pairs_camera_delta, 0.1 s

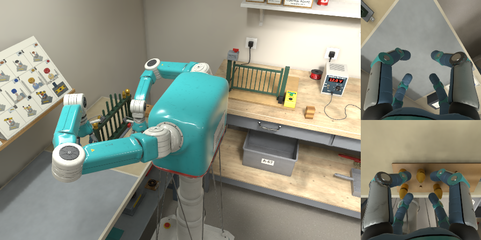R -211 104 1656, 0 80 60, 91 -25 33, 46, tips 0 -30 123, 29 0 123, 0 29 123, -29 0 123. L -389 108 1266, 2 81 59, 96 15 -24, 50, tips 0 32 123, 32 0 123, 0 -32 123, -32 0 123. Base. Camera 1132, -1 -81 -59

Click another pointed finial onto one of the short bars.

R: position x=-1 y=+4 z=+3 grip=-6 thumb thumb_x=+0 thumb_y=+4 thumb_z=+0 index index_x=-4 index_y=+0 index_z=+0 middle middle_x=+0 middle_y=-5 middle_z=+0 ring ring_x=+4 ring_y=+0 ring_z=+0 | L: position x=+0 y=+0 z=+0 grip=+1 thumb thumb_x=+0 thumb_y=+0 thumb_z=+0 index index_x=+1 index_y=+0 index_z=+0 middle middle_x=+0 middle_y=+0 middle_z=+0 ring ring_x=-1 ring_y=+0 ring_z=+0 | base forward=+0 left=+0 turn_left=+0.0
